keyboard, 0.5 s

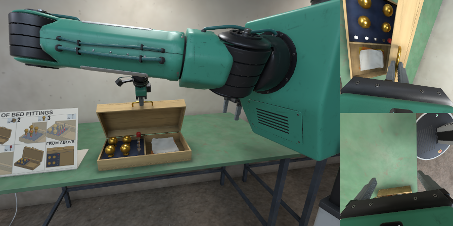R 314 283 852, -10 99 -1, 18 1 -98, 110. L -146 202 824, -11 85 52, -15 -53 84, 8. Base. Camera 494, -1 30 95, 100 2 0

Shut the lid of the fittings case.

L> d4 f16 s25 i3 x1
